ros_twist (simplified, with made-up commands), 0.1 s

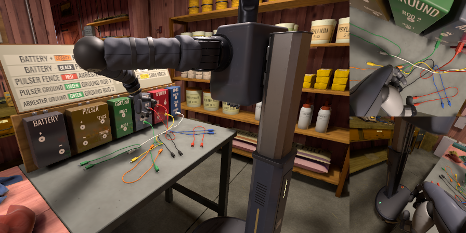R 230 -302 139, -30 -14 -95, -42 91 0, 11, tips 17 29 106, 17 66 108, 6 44 75, -10 40 66, -21 39 60. L 406 191 193, -27 -83 -48, -28 -41 87, 17, tips 17 -25 107, 17 -69 108, 7 -44 75, -10 -41 66, -21 -39 59. Base. Camera -372 734 471, 72 -63 -31, -66 -75 -2

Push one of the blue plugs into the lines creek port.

right_twist: {linear: {x: 0.000, y: 0.000, z: 0.000}, angular: {x: 0.00, y: 0.00, z: 0.00}}
right_gripper: {position: 0.011}
right_thumb: {thumb_x: 0.000, thumb_y: 0.000, thumb_z: 0.000}
right_index: {index_x: 0.000, index_y: 0.000, index_z: 0.000}
right_middle: {middle_x: 0.000, middle_y: 0.000, middle_z: 0.000}
right_ring: {ring_x: 0.000, ring_y: 0.000, ring_z: 0.000}
right_little: {little_x: 0.000, little_y: 0.000, little_z: 0.000}
left_twist: {linear: {x: 0.000, y: 0.000, z: 0.000}, angular: {x: 0.00, y: 0.00, z: 0.00}}
left_gripper: {position: 0.017}
left_thumb: {thumb_x: 0.000, thumb_y: 0.000, thumb_z: 0.000}
left_index: {index_x: 0.000, index_y: 0.000, index_z: 0.000}
left_middle: {middle_x: 0.000, middle_y: 0.000, middle_z: 0.000}
left_ring: {ring_x: 0.000, ring_y: 0.000, ring_z: 0.000}
left_little: {little_x: 0.000, little_y: 0.000, little_z: 0.000}
cmd_vel: {linear: {x: 0.000, y: 0.000}, angular: {z: 0.61}}
